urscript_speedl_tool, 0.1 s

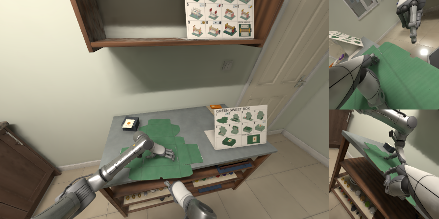R 48 700 200, -9 98 16, -46 -18 87, 0, tips 27 86 101, 31 119 131, 5 43 71, -11 41 63. L -33 719 402, 0 100 1, -100 0 3, 104, tips 6 38 116, 25 -143 111, 7 -140 114, -12 -143 108. Base. Camera 716, 0 59 81, 100 0 0

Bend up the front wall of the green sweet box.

speedl(in_tool([0.000, 0.000, 0.000, 0.00, 0.00, 0.00]), a=5) # right
rq_move(255) # right
set_thumb([0.000, 0.000, 0.000]) # right
set_index([0.000, 0.000, 0.000]) # right
set_middle([0.000, 0.000, 0.000]) # right
set_ring([0.000, 0.000, 0.000]) # right
speedl(in_tool([-0.087, -0.010, -0.012, 0.03, 0.02, -0.26]), a=5) # left
rq_move(0) # left
set_thumb([0.000, 0.000, 0.000]) # left
set_index([0.000, 0.000, 0.000]) # left
set_middle([0.003, -0.017, -0.010]) # left
set_ring([0.000, 0.000, 0.000]) # left
set_base([0.000, 0.000, 0.00])
